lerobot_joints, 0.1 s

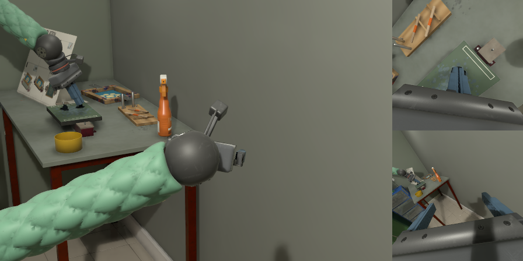R joints 19 26 4 91 93 -81 124, 817 -334 243, 34 90 -27, 91 -39 -13, 110. L joints 17 91 -54 111 -122 33 -4, 570 644 90, 41 -2 -91, -61 -75 -26, 1. Torso joints 759. Base. Camera 584 -1394 639, 18 93 -31, 98 -19 -1
{"right_j1.pos": 19.4, "right_j2.pos": 25.6, "right_j3.pos": 4.3, "right_j4.pos": 91.1, "right_j5.pos": 93.1, "right_j6.pos": -80.6, "right_j7.pos": 123.7, "right_grip.pos": 100, "left_j1.pos": 16.7, "left_j2.pos": 90.9, "left_j3.pos": -54.3, "left_j4.pos": 111.1, "left_j5.pos": -122.1, "left_j6.pos": 33.0, "left_j7.pos": -3.7, "left_grip.pos": 1, "t1.pos": 759.1, "forward.pos": 0.0, "left.pos": 0.0, "turn_left.pos": 0.0}

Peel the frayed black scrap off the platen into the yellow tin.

{"right_j1.pos": 19.4, "right_j2.pos": 25.6, "right_j3.pos": 4.3, "right_j4.pos": 91.1, "right_j5.pos": 93.1, "right_j6.pos": -80.6, "right_j7.pos": 123.8, "right_grip.pos": 100, "left_j1.pos": 17.4, "left_j2.pos": 90.9, "left_j3.pos": -53.4, "left_j4.pos": 116.2, "left_j5.pos": -125.7, "left_j6.pos": 38.2, "left_j7.pos": 8.8, "left_grip.pos": 0, "t1.pos": 758.9, "forward.pos": 0.1, "left.pos": -0.1, "turn_left.pos": 0.0}
